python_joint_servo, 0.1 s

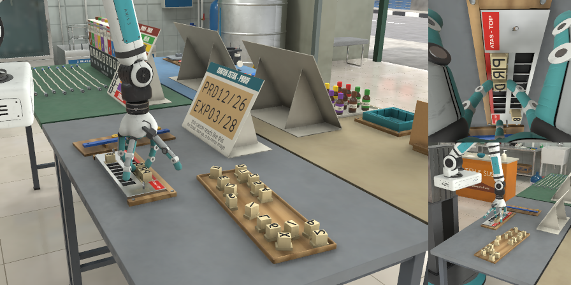R joints -18 38 130 -2 12 -114, 413 111 47, 0 -1 -100, -69 73 0, 155, tips 0 -119 127, 112 -36 129, 13 16 148, -69 95 130, -20 -6 148. Torso joints 766. Base. Camera 197 -1053 530, 33 88 -34, 94 -34 0
arm.servo_j([-0.307, 0.666, 2.268, -0.031, 0.212, -1.989])
arm.gripper.move(0.155)
arm.move_thumb(0.000, -0.119, 0.127)
arm.move_index(0.112, -0.036, 0.129)
arm.move_middle(0.013, 0.016, 0.148)
arm.move_ring(-0.069, 0.095, 0.130)
arm.move_little(-0.020, -0.006, 0.148)
torso.move(0.766)
base.move(0.000, 0.000, 0.000)

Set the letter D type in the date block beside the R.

arm.servo_j([-0.307, 0.668, 2.267, -0.032, 0.210, -1.987])
arm.gripper.move(0.153)
arm.move_thumb(0.000, -0.119, 0.126)
arm.move_index(0.112, -0.036, 0.130)
arm.move_middle(0.010, 0.014, 0.147)
arm.move_ring(-0.068, 0.094, 0.130)
arm.move_little(-0.019, -0.006, 0.147)
